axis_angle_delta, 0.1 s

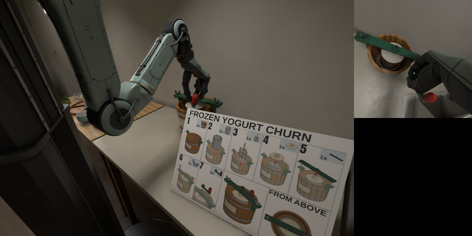R 377 183 249, -25 -5 -97, 95 19 -25, 13, tips 19 40 147, 31 73 150, 7 72 149, -13 51 67. Base. Camera 154 -448 505, 20 86 -46, 96 -28 -10

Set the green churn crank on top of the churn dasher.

position: 0.0 3.2 0.6; rotation: 0.10 -0.17 0.98 9.2; gripper: 0.0; thumb: 0.5 2.9 -1.2; index: -0.4 -1.9 -0.8; middle: 0.0 -1.5 -0.8; ring: 0.0 -0.1 0.0
